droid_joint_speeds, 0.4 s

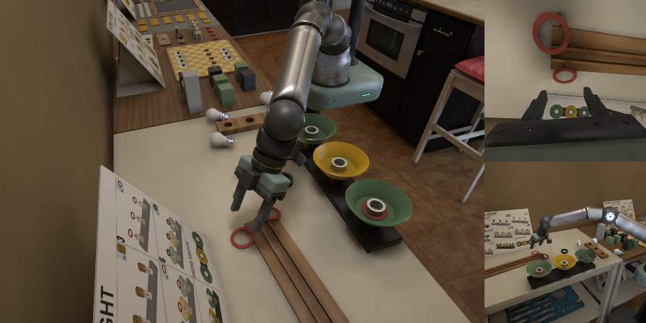R joints 44 61 13 47 -31 51 46, 631 -533 889, 18 -42 -89, 94 34 3, 65. Torso joints 455. Base. Camera 1055 -657 1424, -73 21 -65, 30 95 -3

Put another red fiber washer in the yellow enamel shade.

[-0.01, 0.02, -0.02, -0.04, -0.01, -0.01, 0.00, 0.41, 0.000, 0.000, 0.000, 0.000]
